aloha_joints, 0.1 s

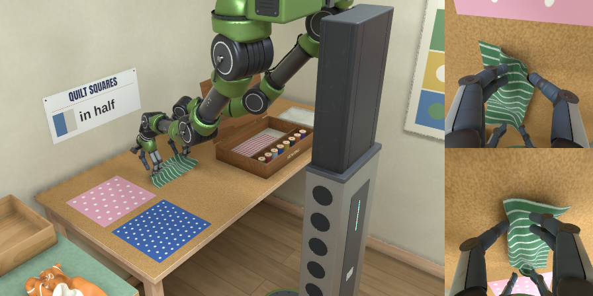R joints -14 32 49 -10 -48 -162, 681 -88 44, -10 0 -99, -99 0 10, 33, tips 0 -26 146, 12 25 146, -12 25 146. L joints -15 33 47 -11 -47 -161, 683 79 44, -10 1 -100, 100 -1 -10, 33, tips 0 26 145, 12 -24 147, -12 -25 147. Torso joints 739. Base. Camera -564 1049 965, 58 -66 -48, -76 -64 -4
[-0.254, 0.582, 0.824, -0.196, -0.829, -2.806, 0.26, 0.000, 0.026, 0.145, 0.012, -0.024, 0.147, -0.012, -0.025, 0.147, -0.237, 0.565, 0.854, -0.177, -0.839, -2.822, 0.26, 0.000, -0.026, 0.146, 0.012, 0.025, 0.146, -0.012, 0.025, 0.146, 0.739, 0.000, 0.000, 0.000]

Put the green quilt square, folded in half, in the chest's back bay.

[-0.254, 0.565, 0.911, -0.181, -0.906, -2.827, 0.27, 0.000, 0.026, 0.145, 0.012, -0.025, 0.147, -0.012, -0.025, 0.147, -0.235, 0.548, 0.940, -0.161, -0.916, -2.842, 0.27, 0.000, -0.026, 0.146, 0.012, 0.025, 0.146, -0.012, 0.025, 0.146, 0.739, 0.000, 0.000, 0.000]
